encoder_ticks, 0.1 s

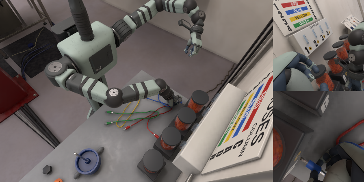R joints 86 -11 85 58 56 9 88, 547 203 33, 40 82 -41, -6 -42 -90, 3, tips 15 27 91, 15 48 92, 6 38 52, -9 37 47. L joints 151 77 46 97 44 -47 -74, 467 303 284, -2 -53 -85, -76 57 -33, 14, tips 14 -21 90, 14 -58 92, 6 -36 63, -8 -34 55. Torso joints 730. Base. Camera 675 -316 861, -38 40 -83, 75 66 -3
3021,1922,3020,2710,2680,2149,3045,3,15,27,91,15,48,92,6,38,52,-9,37,47,3771,2930,2576,3153,2550,1511,1201,14,14,-21,90,14,-58,92,6,-36,63,-8,-34,55,730,0,0,2048

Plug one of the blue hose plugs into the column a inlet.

3024,1917,3019,2694,2680,2142,3042,0,16,36,86,17,39,86,6,38,52,-9,37,47,3771,2930,2576,3154,2550,1511,1201,14,14,-21,90,14,-59,91,6,-37,62,-8,-34,55,730,0,0,2048
